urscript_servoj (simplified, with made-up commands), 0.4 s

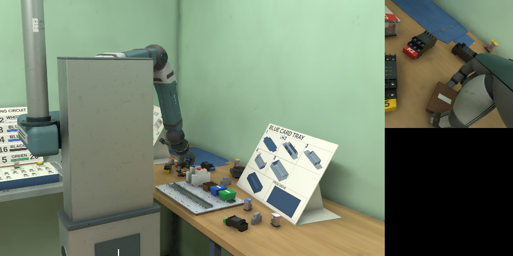R joints 62 73 88 -20 20, 374 -527 15, 21 5 -98, 21 -98 0, 33, tips 14 13 124, 15 79 125, 6 44 70. Torso joints 792. Base. Camera -1122 359 556, 84 -52 -19, -52 -85 2
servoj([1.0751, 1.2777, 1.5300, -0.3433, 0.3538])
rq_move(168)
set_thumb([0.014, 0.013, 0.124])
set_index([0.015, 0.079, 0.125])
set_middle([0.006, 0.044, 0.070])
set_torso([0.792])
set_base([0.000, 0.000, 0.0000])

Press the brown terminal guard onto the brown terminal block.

servoj([1.0630, 1.2738, 1.4985, -0.2774, 0.1055])
rq_move(208)
set_thumb([0.015, 0.016, 0.124])
set_index([0.015, 0.076, 0.125])
